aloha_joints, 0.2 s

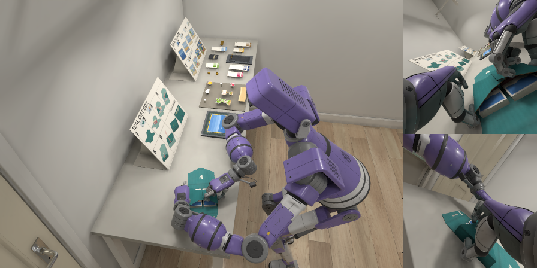R joints 93 16 -91 125 -1 -83 77, 442 129 20, 38 21 -90, 79 43 44, 27, tips 16 18 106, 16 76 108, 6 43 74, -10 40 66. L joints 82 43 -46 81 115 -65 -68, 563 116 20, 6 -43 -90, -13 89 -44, 28, tips 17 -17 107, 16 -76 108, 7 -43 75, -10 -40 66. Torso joints 315. Base. Camera 398 848 1163, 8 -70 -71, -100 -6 -4
[1.429, 0.751, -0.802, 1.406, 2.009, -1.130, -1.186, 0.29, 0.017, -0.017, 0.107, 0.016, -0.076, 0.108, 0.007, -0.043, 0.075, -0.010, -0.040, 0.066, 1.626, 0.288, -1.596, 2.176, -0.020, -1.442, 1.346, 0.28, 0.016, 0.018, 0.106, 0.016, 0.076, 0.108, 0.006, 0.043, 0.074, -0.010, 0.040, 0.066, 0.315, 0.000, 0.000, 0.000]

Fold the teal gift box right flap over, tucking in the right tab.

[1.436, 0.740, -0.804, 1.392, 2.009, -1.142, -1.194, 0.28, 0.016, -0.017, 0.106, 0.016, -0.076, 0.108, 0.007, -0.043, 0.075, -0.010, -0.040, 0.066, 1.625, 0.283, -1.594, 2.171, -0.019, -1.441, 1.345, 0.28, 0.016, 0.018, 0.106, 0.016, 0.076, 0.108, 0.006, 0.043, 0.074, -0.010, 0.040, 0.067, 0.315, 0.000, 0.000, 0.000]
